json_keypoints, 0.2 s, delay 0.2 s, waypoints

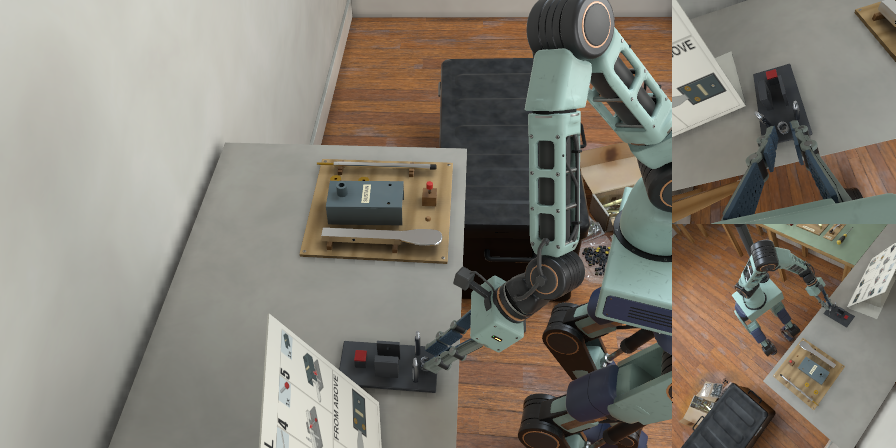R 332 339 871, 58 15 -80, 25 -97 0, 24. Base. Camera 113 1065 1957, 33 -63 -71, -92 -39 -9
{"arm": {"points": [262.0, 320.7, 967.2, 326.3, 360.6, 871.5, 337.5, 317.9, 871.4]}, "base": [0.0, 0.0, 0.000]}

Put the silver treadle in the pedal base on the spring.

{"arm": {"points": [259.2, 319.6, 991.6, 321.9, 365.2, 895.8, 336.1, 310.8, 895.7]}, "base": [-0.1, -0.2, 0.000]}
